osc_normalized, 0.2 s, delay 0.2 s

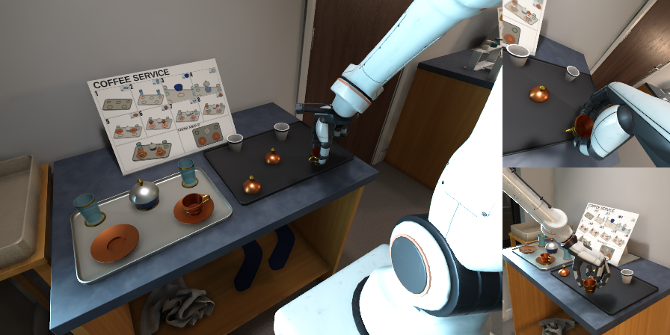R 503 -203 872, 0 0 -100, 83 -56 0, 46, tips 21 30 176, 34 98 178, 9 98 178, -14 58 82, -31 59 74. Base. Camera 20 311 1348, 69 -38 -62, -50 -87 -2

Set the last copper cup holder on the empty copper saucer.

[-0.023, 0.069, 0.001, -0.014, 0.000, 0.108, 0.54, 0.000, 0.000, 0.000, 0.000, 0.000, 0.000, 0.000, 0.000, 0.000, 0.003, 0.010, -0.008, -0.003, 0.006, -0.010, 0.000, 0.000, 0.000]
